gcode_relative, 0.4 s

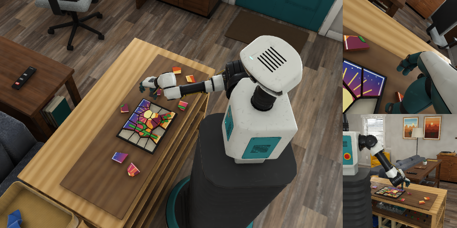R 363 -473 78, 5 -3 -100, 78 -62 5, 67, tips 15 6 124, 23 88 125, 6 87 125, -10 40 66, -21 39 60. Base. Camera 299 522 1428, -3 -54 -84, -100 4 2

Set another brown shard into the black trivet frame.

G91 G1 X-29.7 Y-32.2 Z-4.3 A0.8 B0.7 C-22.9 S66.6
